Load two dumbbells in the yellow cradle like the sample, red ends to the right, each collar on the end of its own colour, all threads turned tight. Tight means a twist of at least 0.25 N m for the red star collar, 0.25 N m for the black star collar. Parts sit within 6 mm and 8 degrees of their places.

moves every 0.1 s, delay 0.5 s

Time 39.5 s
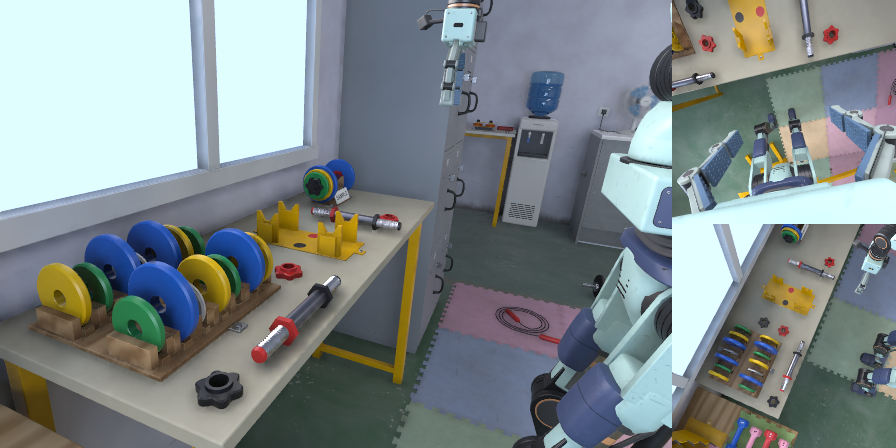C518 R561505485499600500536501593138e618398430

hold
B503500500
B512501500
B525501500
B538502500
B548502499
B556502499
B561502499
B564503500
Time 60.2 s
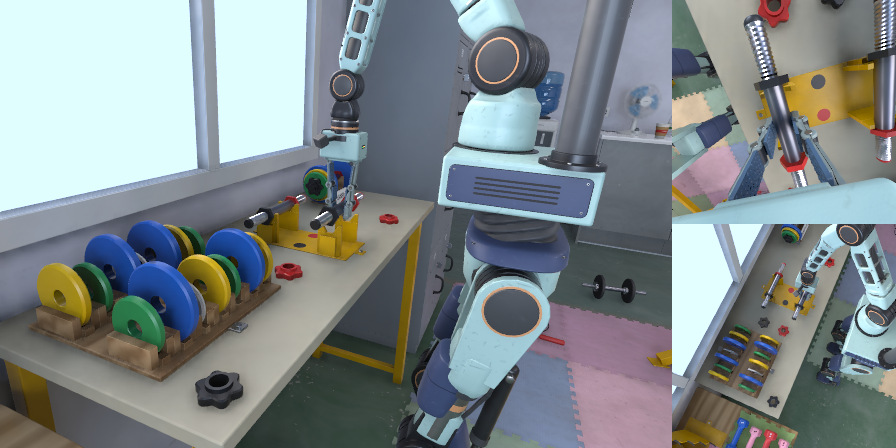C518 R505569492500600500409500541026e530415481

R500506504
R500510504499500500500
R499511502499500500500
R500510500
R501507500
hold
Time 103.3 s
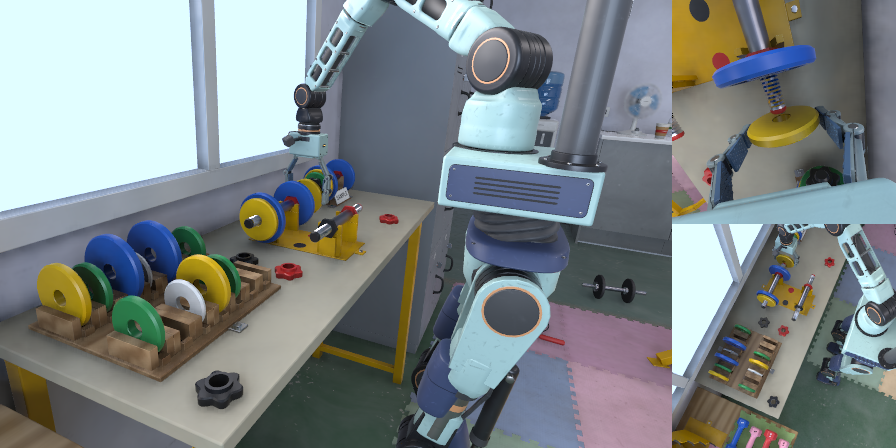C518 R481576547500600499409500541103e526442507

R491497479
R494497486
hold
R500500498499500501514
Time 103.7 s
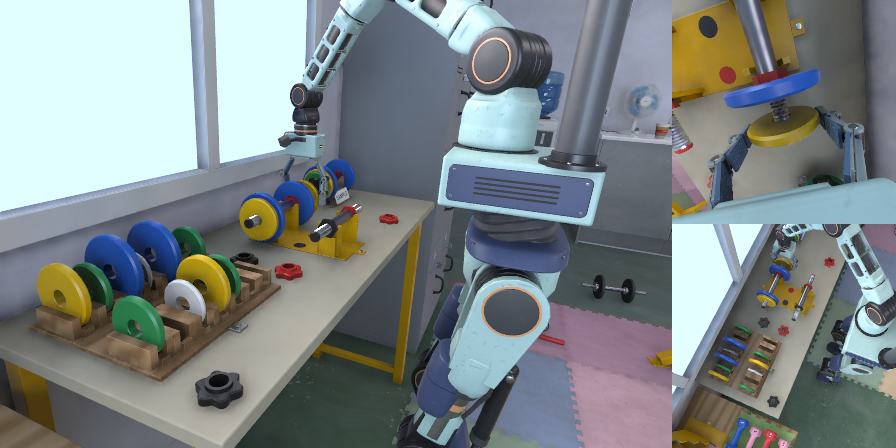C518 R478576539500600499409500541103e524440504

hold
R500499498
hold
hold
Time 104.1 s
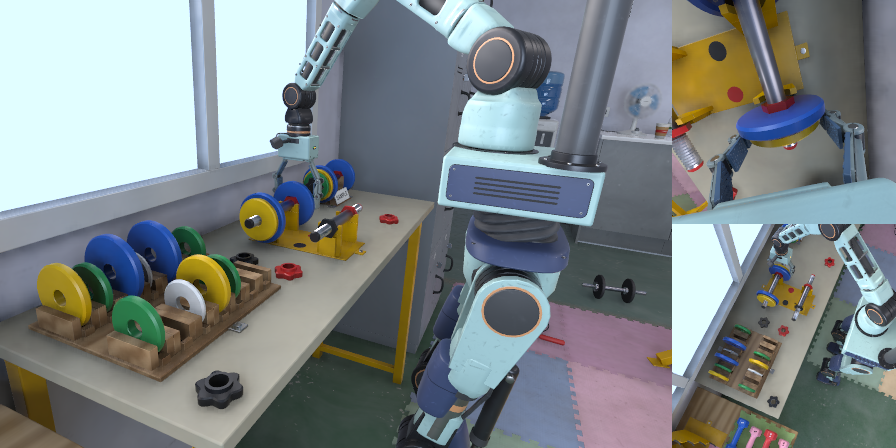C518 R475576533500600499409500541103e521439501

hold
hold
hold
hold
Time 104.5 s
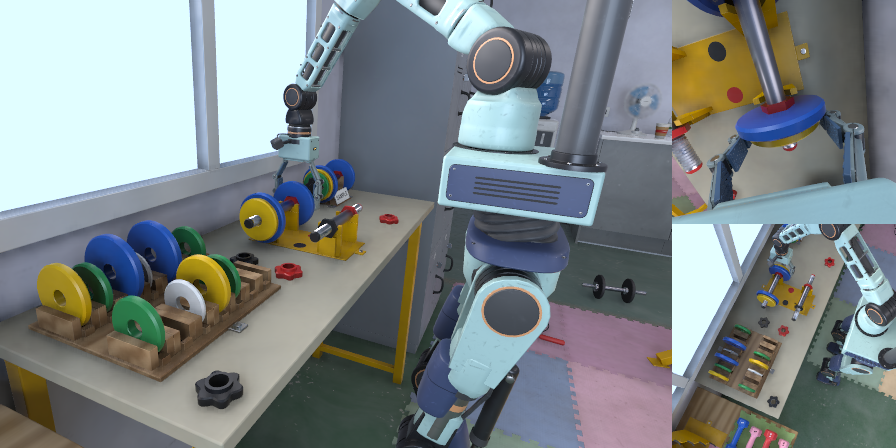C518 R476576533499600499409500541104e522439501

hold
R501494500
R501486501
R501472503
R501461502500500500497
R498461487
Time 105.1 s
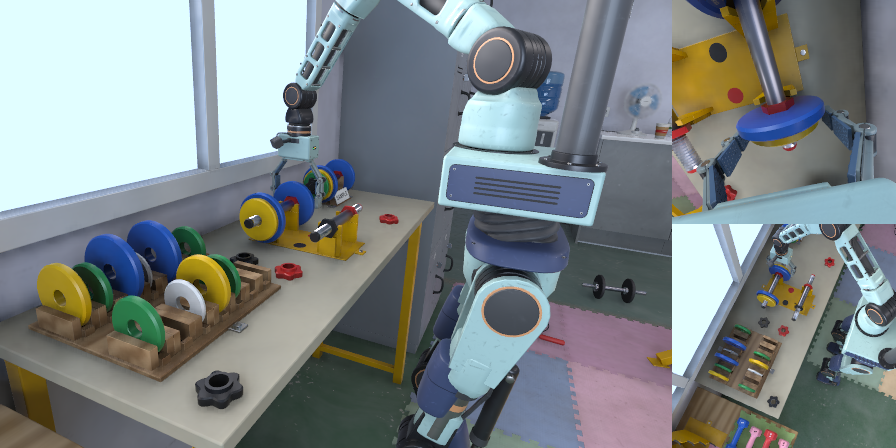C518 R475576533499600499409500541118e522439501

R493469469e501475473
R490483455500500499500e494480470
R489494449
R489500447
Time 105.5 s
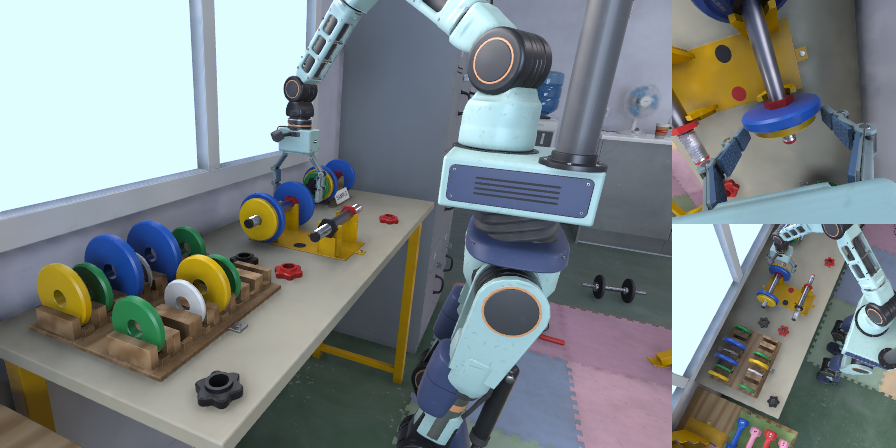C518 R476567534499600499409500541118e526432499

R489500446
R489500447
R489500447500500500495
R488500446
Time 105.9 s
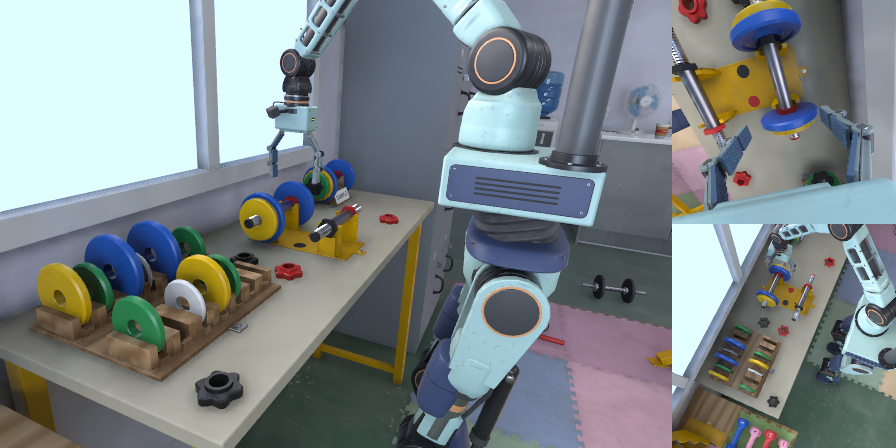C518 R473556519499600499409500541115e525423487

R489500446
R489500448
R488500447
R489500446
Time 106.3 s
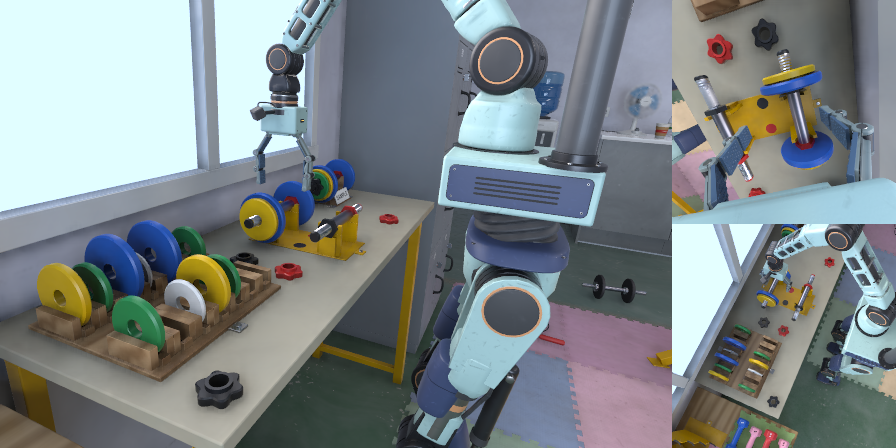C518 R468556496499600499409500541114e521419475

R489500446500499500500
R489500446
R489500447
R488500447
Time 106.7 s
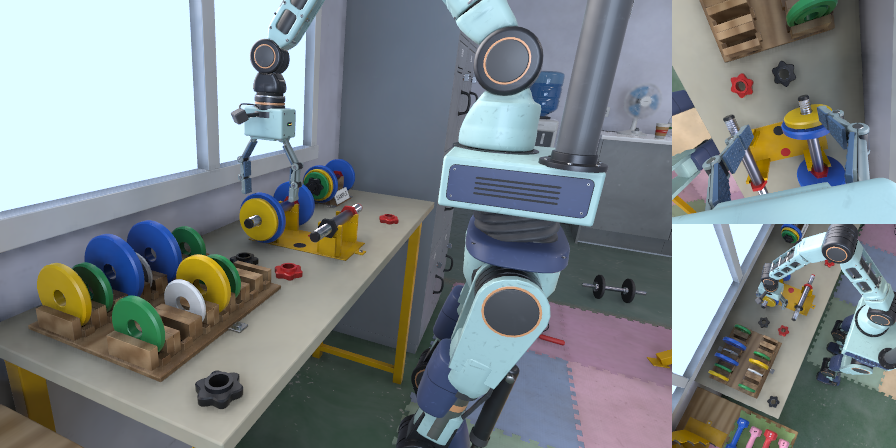C518 R463556473499600500409500541110e517418464

R488500447
R489500447
R489502448500500500500
R491512457
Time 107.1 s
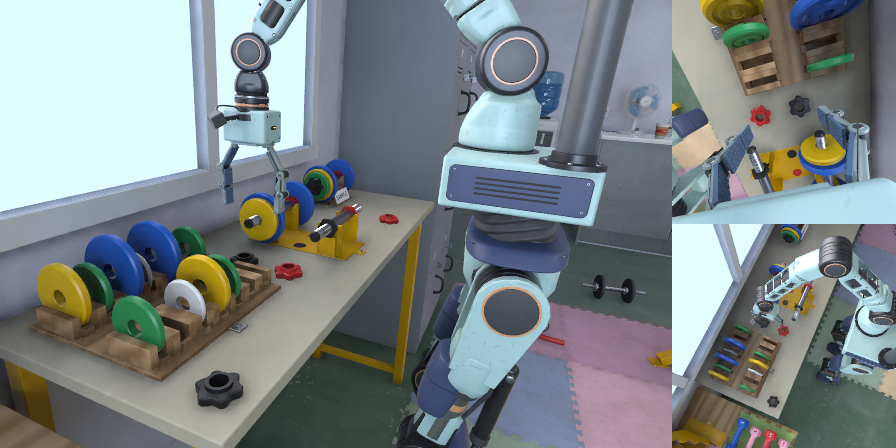C518 R458557449500600500408500540110e513419451

R493521469
R496521484
R499514495
R501508500e497504496
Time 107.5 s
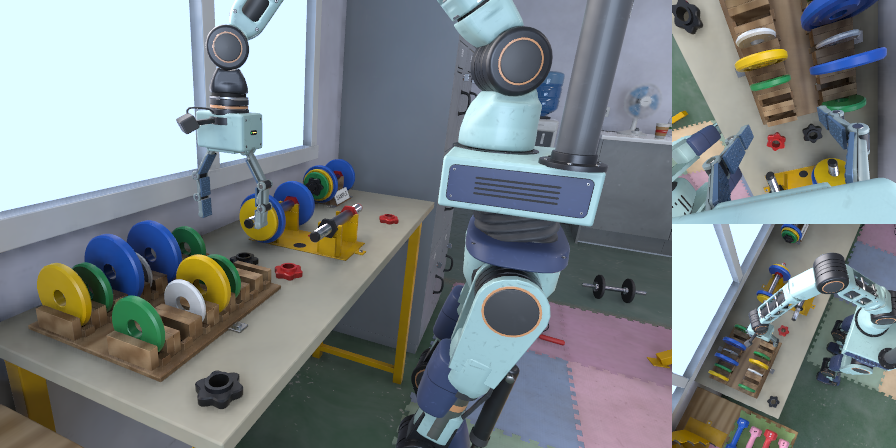C518 R453556426500600500408500540110e509422439

R500505500
hold
hold
hold
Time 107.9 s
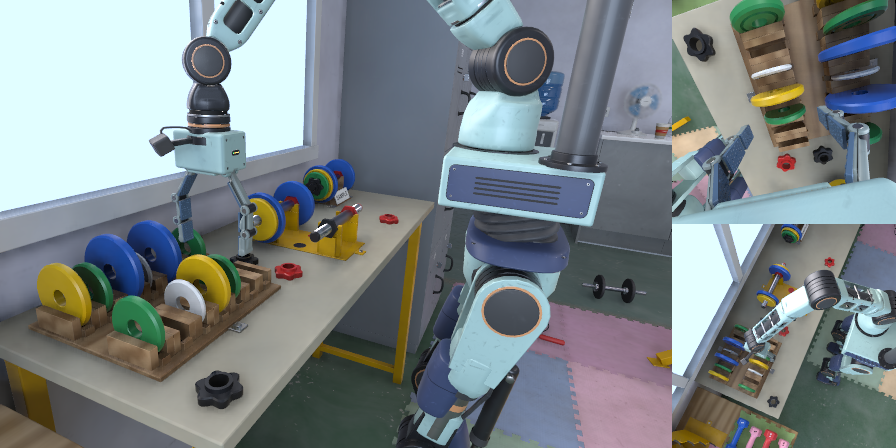C518 R450564415500600500408500540110e504428434

hold
hold
R500506500
R500514501
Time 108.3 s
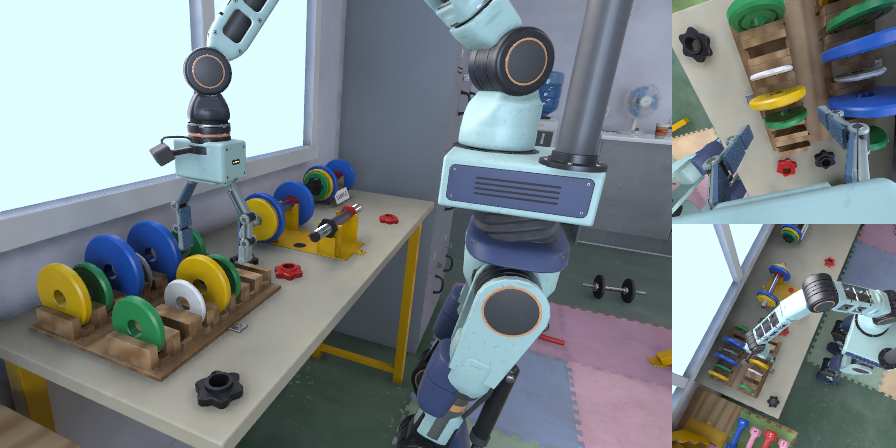C518 R451566415500600500408500540110e503429433

R500524501
R500530500
R500527500
R500518500500500500500
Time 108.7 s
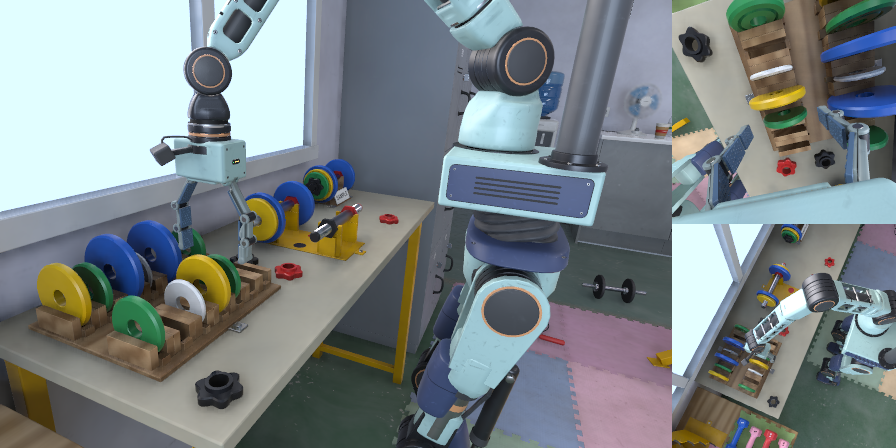C518 R451567415500600500408500540110e503429433

R500508500
hold
R500500500
R500500500500500500466
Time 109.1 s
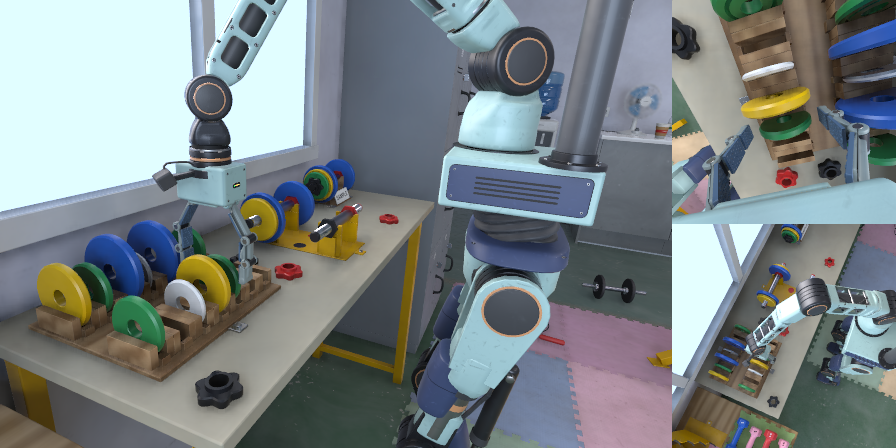C518 R451578415500600500408500540110e498436432

hold
hold
hold
hold
hold
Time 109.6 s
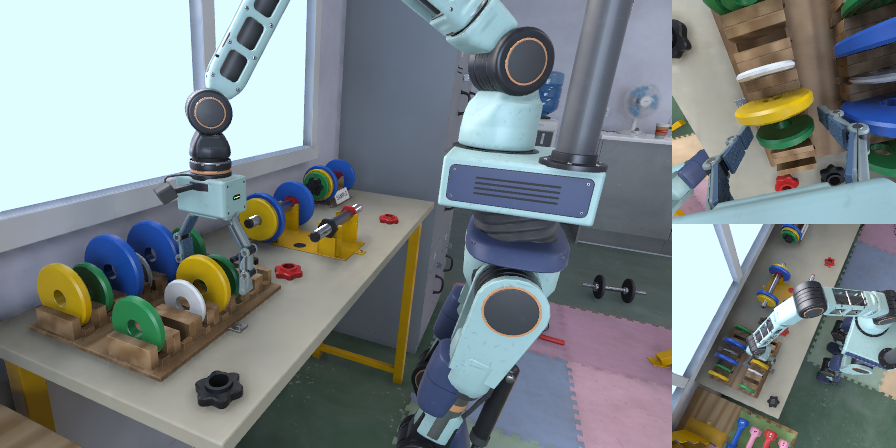C518 R450580415500600500408500540110e497438431

hold
hold
hold
hold
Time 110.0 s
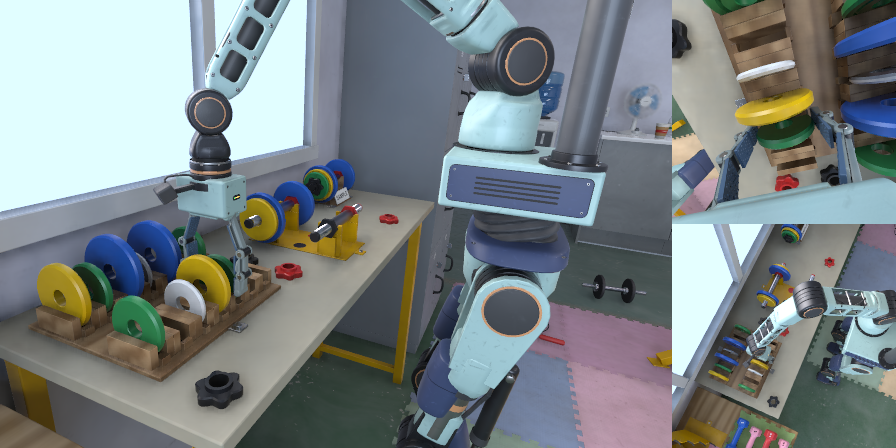C518 R450580415500600500408500540089e497438431

R500501500
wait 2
R500496500
R500488500
R499474500
R499464503
R499460514
R499465527
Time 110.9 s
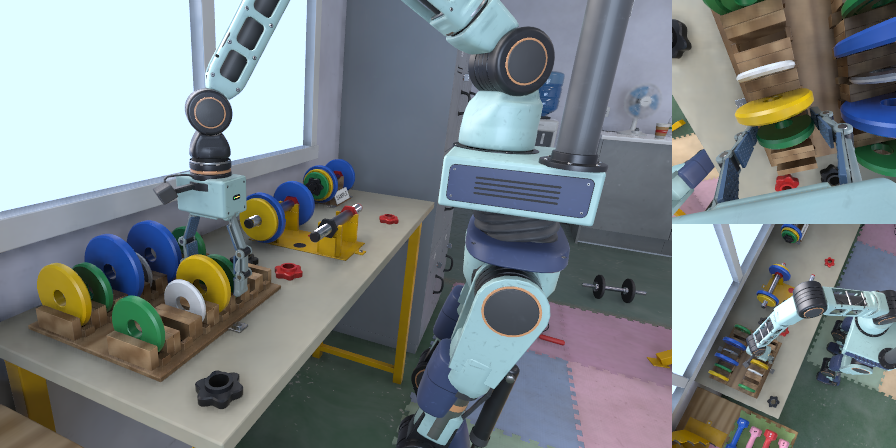C518 R451580415500600500408500540089e497438432

R499481539
R499499546
R498508548
R498510549
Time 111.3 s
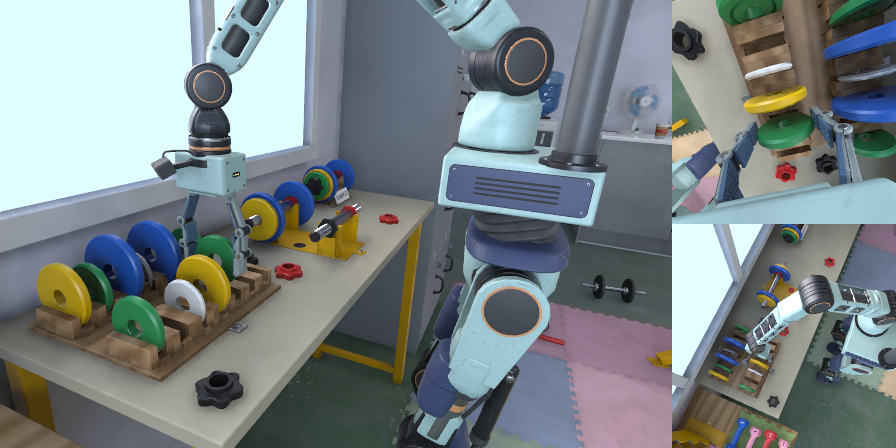C518 R450567417500600500408500540089e503429435

R499509549
R499510549
R499509549
R499510548
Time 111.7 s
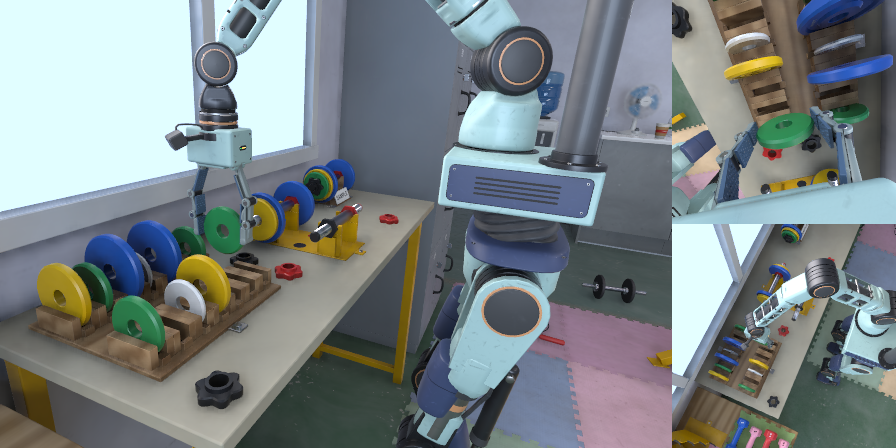C518 R450564436500600500408500540089e504427446

R499510544
R500509537
R500508522
R501506509
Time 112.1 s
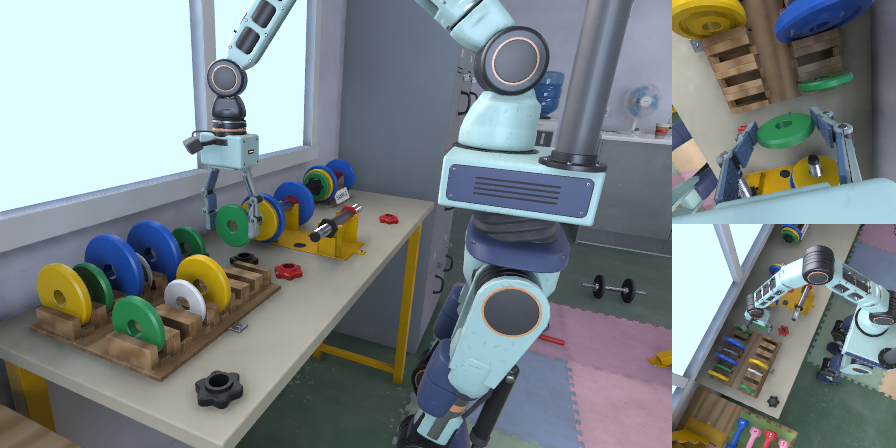C518 R449569457500600500408500540089e503430459

R501504502
R501502501
R500500501
hold
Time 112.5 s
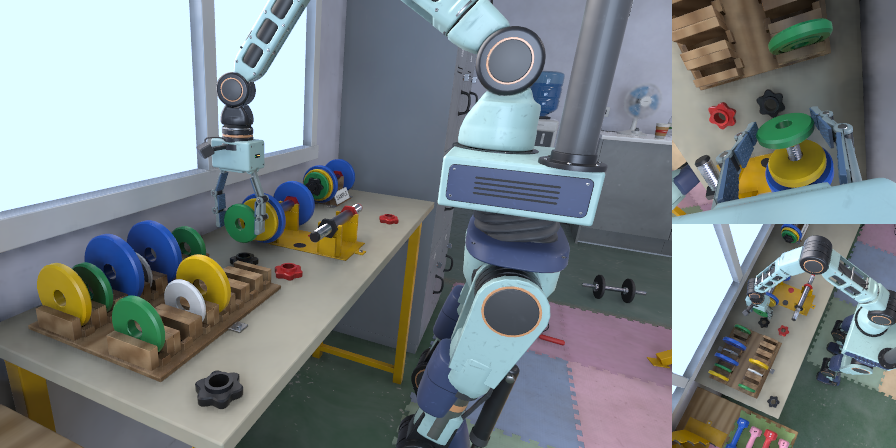C518 R449574473500600500408500540089e502435468

hold
hold
hold
R502497503
